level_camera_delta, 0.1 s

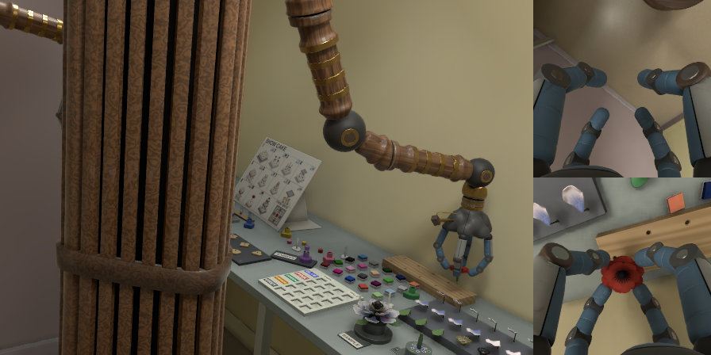R 621 601 1490, 0 100 0, 49 0 87, 50, tips 0 -34 179, 35 0 179, 0 35 179, -35 0 179. L -533 363 1720, 0 100 0, 56 0 -83, 60, tips 0 40 179, 40 0 179, 0 -40 179, -39 0 179. Base. Camera 709, 3 25 97, 99 -10 0

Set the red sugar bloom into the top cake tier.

R463480523499501501485t500505498i495500498m500493497r506500498 L500500500500500500501t500500500i500500500m500499500r499500500 B500500500
